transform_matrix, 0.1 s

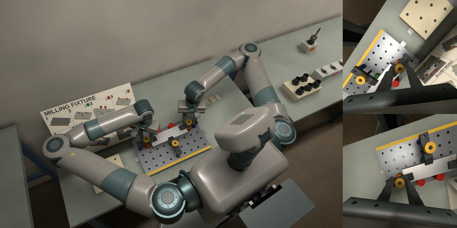R 417 -98 100, 0 0 -100, 51 86 0, 41. L 438 141 101, 0 0 -100, 74 68 0, 41. Base. Camera -58 341 1136, 45 -31 -83, -51 -86 4
right matrix: -0.863 0.505 -0.002 0.417 0.505 0.863 -0.004 -0.098 0.000 -0.004 -1.000 0.100; gripper: 0.041
left matrix: -0.676 0.737 0.004 0.438 0.737 0.676 -0.001 0.141 -0.003 0.003 -1.000 0.101; gripper: 0.041
base: 0.000 0.000 0.000

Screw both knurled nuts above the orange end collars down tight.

right matrix: -0.993 -0.116 0.000 0.418 -0.116 0.993 -0.004 -0.098 0.001 -0.004 -1.000 0.100
left matrix: -0.983 0.182 0.003 0.438 0.182 0.983 0.002 0.140 -0.002 0.002 -1.000 0.101
